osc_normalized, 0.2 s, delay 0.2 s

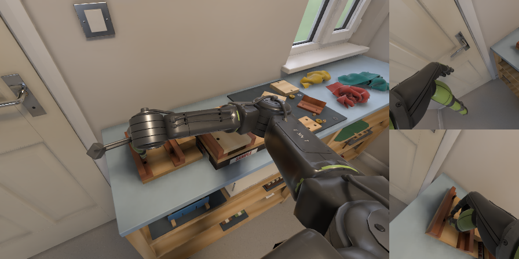R 478 -48 92, 8 0 -100, 100 4 8, 0, tips 15 36 124, 16 58 125, 7 44 69, -10 41 61, -22 40 55. L 479 331 317, 0 -1 -100, -100 0 0, 96, tips 15 12 123, 21 -106 124, 4 -106 125, -13 -107 122, -28 -104 102. Base. Camera 96 -36 516, 65 -33 -69, -45 -89 0

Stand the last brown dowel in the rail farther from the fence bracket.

[-0.002, -0.003, -0.044, 0.000, 0.000, 0.000, 1.00, 0.000, 0.000, 0.000, 0.000, 0.000, 0.000, 0.000, 0.000, 0.000, 0.000, 0.000, 0.000, 0.000, 0.000, 0.000, 0.000, 0.000, 0.000, 0.000, 0.000, 0.000, -1.00, 0.000, 0.000, 0.000, 0.000, 0.000, 0.000, 0.000, 0.000, 0.000, 0.000, 0.000, 0.000, 0.000, 0.000, 0.000, 0.000, 0.000, 0.000]
